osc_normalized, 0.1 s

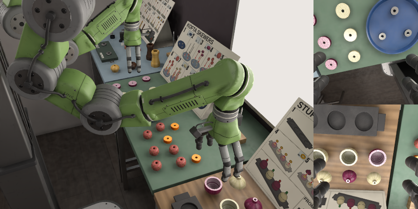R 386 -355 202, -1 1 -100, 0 100 1, 107, tips 18 -62 147, 18 61 147, -18 61 147, -18 -62 147. L 380 254 200, -1 1 -100, -33 -95 -1, 107, tips 18 62 147, 18 -62 147, -18 -62 147, -18 62 147. Base. Camera 11 -794 795, 33 73 -59, 91 -42 -1

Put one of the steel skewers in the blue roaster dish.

[0.049, -0.046, -0.001, 0.000, 0.000, 0.000, -0.48, 0.000, 0.007, 0.000, 0.000, -0.020, -0.001, 0.000, -0.020, -0.001, 0.000, 0.017, -0.001, 0.073, -0.140, -0.003, 0.009, 0.003, -0.187, -0.48, 0.000, -0.007, 0.000, 0.000, 0.020, 0.000, 0.000, 0.020, 0.000, 0.000, -0.020, 0.000, 0.000, 0.000, 0.000]
